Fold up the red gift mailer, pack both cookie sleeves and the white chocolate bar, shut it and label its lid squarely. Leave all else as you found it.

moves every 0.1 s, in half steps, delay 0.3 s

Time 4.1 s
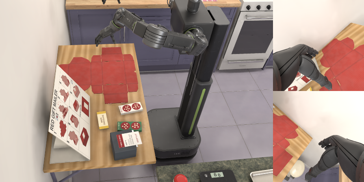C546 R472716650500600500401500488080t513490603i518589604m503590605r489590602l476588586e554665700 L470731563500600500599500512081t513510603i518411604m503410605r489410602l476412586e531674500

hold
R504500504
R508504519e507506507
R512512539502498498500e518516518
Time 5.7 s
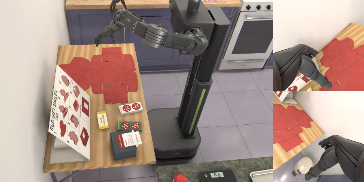C546 R485744671511599493410506456080t513490603i518589604m503590605r489590602l476588586e568689715 L470731563500600500599500512081t513510603i518411604m503410605r489410602l476412586e531674500

R536592351484404516500e418594479
R538574351486406521500e409572468
R539560359489410523500e411550466
R539548375491418523500e413532463
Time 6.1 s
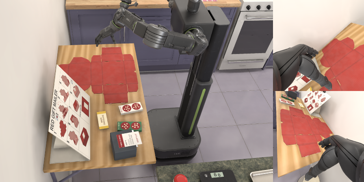C546 R490763654512599488439498421080t513490603i518589604m503590605r489590602l476588586e562708716 L470731563500600500599500512081t513510603i518411604m503410605r489410602l476412586e532674500

R537540397494428521500e421518463
R535532417496438518500e431508466
R529524439499450514500e445502472
R523514458499464510500e460502478
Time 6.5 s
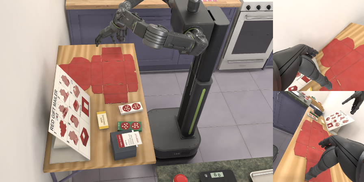C546 R495773633506599486482488402080t513490603i518589604m503590605r489590602l476588586e549718712 L470731563500600500599500512081t513510603i518411604m503410605r489410602l476412586e531674500

R515508475499478508500e475500485
hold
R507502495500496502500
hold
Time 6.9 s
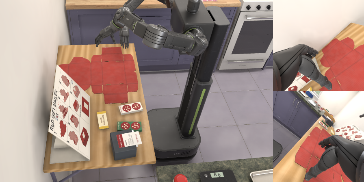C546 R499776623502599486509486401080t513490603i518589604m503590605r489590602l476588586e540719707 L470731563500600500599500512081t513510603i518411604m503410605r489410602l476412586e532674500

R502498498
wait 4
R504498498
R504498496
hold
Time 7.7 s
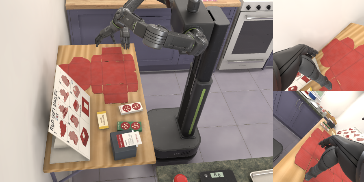C546 R499777623502599486512486402080t513490603i518589604m503590605r489590602l476588586e539719706 L470731563500600500599500512081t513510603i518411604m503410605r489410602l476412586e531674500

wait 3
L504502496500502498500
L511512495499508494500
L519528490498518486500
L530546485498532480500e499540470
L541562478499546472500e501560454
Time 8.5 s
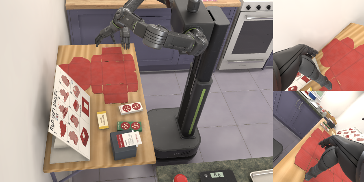C546 R500777622502599486512486402080t513490603i518589604m503590605r489590602l476588586e539719706 L470731563501600500599499512081t513510603i518411604m503410605r489410602l476412586e531674500

R502498498 L551576471501560468500e506576442
L562584466504572464500e513588433
L573590461510584467500e524596428
L579594458515590471500e537606421
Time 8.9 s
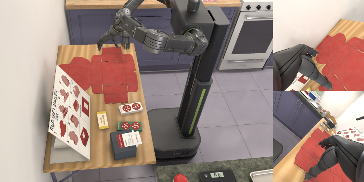C546 R500777622502599486512486402080t513490603i518589604m503590605r489590602l476588586e539719706 L474738561511599497599488495081t513510603i518411604m503410605r489410602l476412586e532678497

L583594455522596480500e551608419
L584590451529596491500e563608422
L584584449534592502500e572598427
L580578446535586512500e584588433
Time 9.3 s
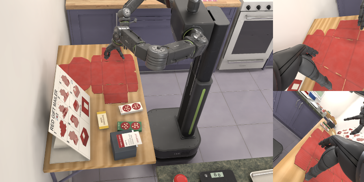C546 R499777622502599486512486402080t513490603i518589604m503590605r489590602l476588586e539719706 L485752555526596493585474454081t513510603i518411604m503410605r489410602l476412586e534692486

L576570448536578520500e589576439
L570562449533568528500e592568448
L562554450531558531500
L553544453527548533500
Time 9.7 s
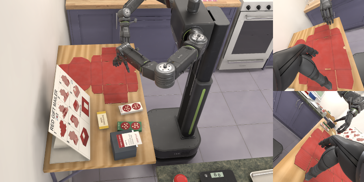C546 R500777622502599486512486402080t513490603i518589604m503590605r489590602l476588586e539719707 L497765548524597497553485416081t513510603i518411604m503410605r489410602l476412586e545708474

L545536459521540530500
L536528468515530528500
L527520477510522521500
L518512486506514515500
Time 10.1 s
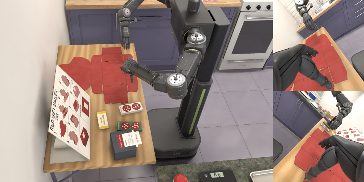C546 R500777622502599486512486402080t513490603i518589604m503590605r489590602l476588586e539719706 L506773541509599508525506403081t513510603i518411604m503410605r489410602l476412586e559717467

hold
hold
L502500498
hold
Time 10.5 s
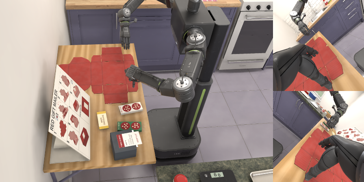C546 R500777622502599486512486402080t513490603i518589604m503590605r489590602l476588586e539719706 L510777537499599513513513402081t513510603i518411604m503410605r489410602l476412586e566719464

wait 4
L504498500
hold
hold
L504498500
hold
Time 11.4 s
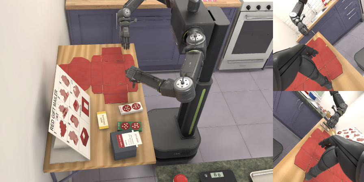C546 R500777622502599486512486402080t513490603i518589604m503590605r489590602l476588586e539719706 L510777537499599514512514402081t513510603i518411604m503410605r489410602l476412586e567719464

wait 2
Lm500501500
Li498500500m500516499r500509501l500502501
Li497500500m500537488r500536496l502520506
Li496500500m501547468r502554473l505545497
Li497500500m502536463r502544457l506552473
Lm501516473r502521462l504533460
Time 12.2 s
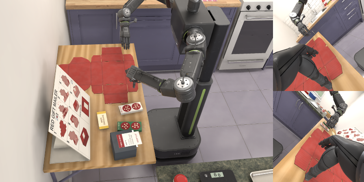C546 R500777622502599486512486402080t513490603i518589604m503590605r489590602l476588586e539719706 L510777537499599514512514402081t513510603i517411604m503414605r490412602l476413586e568719464

Li499500500m501504488l502511468
Lm500501494l500500488
Lm500500496r500500498l501500498
Rm500498500 Lm500500497r500500498l500500498
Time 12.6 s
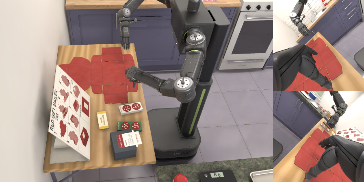C546 R500777622502599486512486402080t513490603i518589604m503590605r489590602l476588586e539719706 L510777537498599514512514402061t513510603i513411604m505463569r491467564l482468565e568719464

Ri498500500m500484499r500491501l500498501 Ll500500498
Ri496500500m500463488r500464495l502480506 Lr500500498
Ri496500500m501453468r502446473l505455497 Ll500499499
Ri497500500m502464463r502456456l506448473
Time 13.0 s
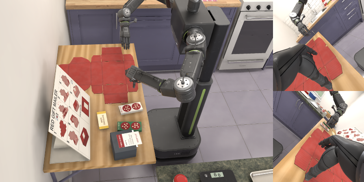C546 R500777622502599486512486402080t513490603i518589604m503589605r489590602l476588586e539719706 L510777537499599514512514402061t513511603i513411604m505463563r491467558l482468552e567719464

Rm501484473l504467460 Lr500499499
Rm501496488
Rm500499494l500500488
Rm500500496r500501495l500501496 Li500501500
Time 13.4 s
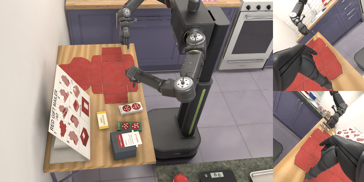C546 R500777622502599486512486402062t513490603i514589604m504540577r491536578l481543583e539719706 L510777537499599514512514402061t513511603i513411604m505463562r491467557l482467550e567719464

R504510500t500506501i500495501m500500497r500501496 L502510500t500494501i500506501
R504530498t500509500i500490498 L502530502t500491500i500510498
R504548496t500512495i500488494 L502548502t500488495i500515490
R505558494t500513488i500487487 L502558504t500487488i500513487
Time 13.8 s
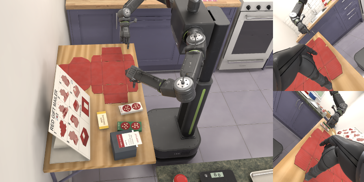C546 R500777622502599486512486402060t513489603i513589604m505536564r491533558l482533552e539719706 L510777537499599514512514402061t513511603i513412604m505463562r492466556l482467550e567719464

R505562494t500511488i500489489 L502562502t500489487i500510489
R505564494t500510491i500492493 L502564504t500490491i500503495
R505564494t500506499i500496499m500500499r500500499l500500499 L504564502t500496496i500503499
R505564494t500499499i500500499m501500500r501500500 L504564502t500497499
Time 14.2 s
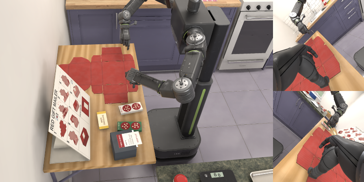C546 R500782622502599486512486402039t513503600i513574598m505536562r491534556l482533551e538721706 L510782537499599514512514402038t513497600i513429596m505463562r492466556l482467550e566721464

R504552496t500503499i500498500m500500501r501500500 L504552502t500497500i500502500
R502534498t500501498i500499499m500500501r500500501 L502534502t500494499i500504499m500500498r500500498l500500499
Ri500499500 Lt500499500i500502500m500501500r500500499l500501500
Li500499500m500500501
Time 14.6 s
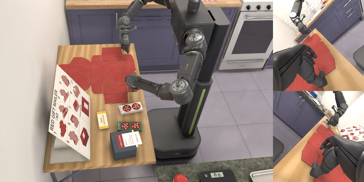C546 R500792621502599486512486402027t513512592i513566592m505537562r492534555l482533550e537725704 L510792537499599514512514402027t513488591i513434591m505463562r492466556l482467550e565725466

Lm500500501r500500501
Li500499500
hold
R502506498 L502506500
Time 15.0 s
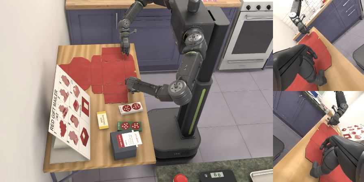C546 R500796621502599486512486402025t513513591i513565591m505536563r492534556l482533550e536727703 L510797538499599514512514402023t513485591i513436591m505464562r492466555l482468550e564727467

R502520496 L502518502
R503524494e489506491 L501524506
R503518492 L501518508
R501508490 L501510510500498502500
R503502488 L501502512
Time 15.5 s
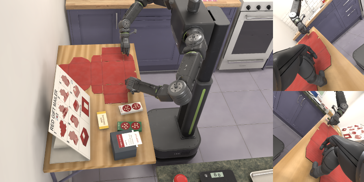C546 R500797621502599486512486402025t513513590i513565591m505536563r492534556l482533550e536727702 L510797538499599514512514402025t513486591i513435591m505463562r492466556l482468550e564727467

R503498488 L501498512
R503492492 L501492508500500500500
R502488496t501501500 L502488504
R502482496 L502482504
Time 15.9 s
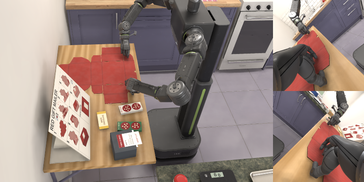C546 R500800619502599486512486402025t513513590i513565591m505536563r492534556l482533550e534728701 L510800539498599514512514402025t513486591i513435591m505463562r492466556l482468550e563729467

R502476496 L502476504t500499499
R505470492t500502499 L501470508
R505466490t499503499 L501466510
R505462487 L500462514
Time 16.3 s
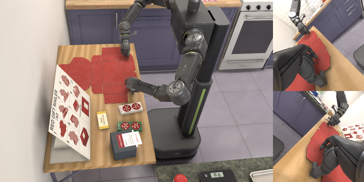C546 R500799618502599486512486402026t514512591i513565591m505536563r492534556l482533550e534728701 L510799540498599514512514402026t513488591i513435591m505463562r492466556l482468550e563728467

R504460480 L500460520t500497498e488484501
R505458474t499504498 L499458526e484482502
R506458466 L498460534
R506460458t500504498 L498460542t500496498
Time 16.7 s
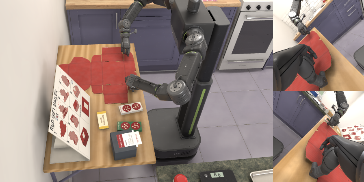C546 R501794617502599486512486402027t514512591i513565591m505536563r492534556l482533550e534726702 L510794541498599514512514402027t513489591i513435591m505463562r492466556l482468550e563727467

R507466450 L497466548
R508472445t500503499 L496472554t500497499
R510480443t500502500 L496480558
R510488441 L495488562t501500500
